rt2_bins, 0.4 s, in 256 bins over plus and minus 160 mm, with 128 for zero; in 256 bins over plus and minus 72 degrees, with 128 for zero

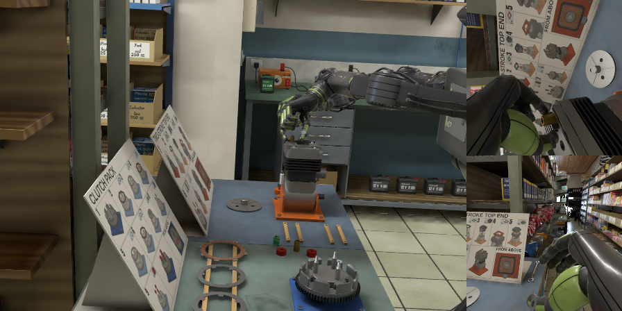R 539 -322 214, 48 62 -62, 86 -17 49, 47, tips 15 16 124, 21 78 126, 4 78 126, -13 78 122, -28 80 109. L 555 -37 218, 4 67 -74, -100 8 1, 15, tips 15 -26 124, 15 -69 126, 6 -44 74, -10 -41 66, -21 -39 59. Base. Camera 733 1591 611, 0 -96 -27, -100 -1 5

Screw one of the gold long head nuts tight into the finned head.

0 128 128 128 128 128 128 131 128 128 128 128 128 128 128 128 128 128 128 128 128 128 128 129 128 128 128 128 128 215 128 128 128 128 128 128 128 128 128 128 128 128 128 128 128 128 128 128
